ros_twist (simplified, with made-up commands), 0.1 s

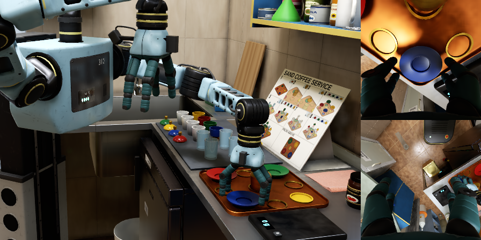R 423 -268 334, 0 0 -100, 0 100 0, 112, tips 19 -66 131, 19 66 131, -19 66 131, -19 -66 131. L 564 17 34, 0 -7 -100, 99 -11 0, 91, tips 19 53 131, 19 -53 131, -19 -54 131, -19 53 131. Base. Camera 786 -1048 526, -34 90 -27, 93 37 3

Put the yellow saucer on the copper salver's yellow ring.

right_twist: {linear: {x: 0.000, y: 0.000, z: 0.000}, angular: {x: 0.00, y: 0.00, z: 0.00}}
right_gripper: {position: 0.112}
right_thumb: {thumb_x: 0.000, thumb_y: 0.000, thumb_z: 0.000}
right_index: {index_x: 0.000, index_y: 0.000, index_z: 0.000}
right_middle: {middle_x: 0.000, middle_y: 0.000, middle_z: 0.000}
right_ring: {ring_x: 0.000, ring_y: 0.000, ring_z: 0.000}
left_twist: {linear: {x: -0.034, y: 0.113, z: 0.158}, angular: {x: 0.00, y: -0.01, z: 0.29}}
left_gripper: {position: 0.091}
left_thumb: {thumb_x: 0.000, thumb_y: 0.000, thumb_z: 0.000}
left_index: {index_x: 0.000, index_y: 0.000, index_z: 0.000}
left_middle: {middle_x: 0.000, middle_y: 0.012, middle_z: 0.005}
left_ring: {ring_x: 0.000, ring_y: 0.000, ring_z: 0.000}
cmd_vel: {linear: {x: 0.000, y: 0.000}, angular: {z: 0.00}}
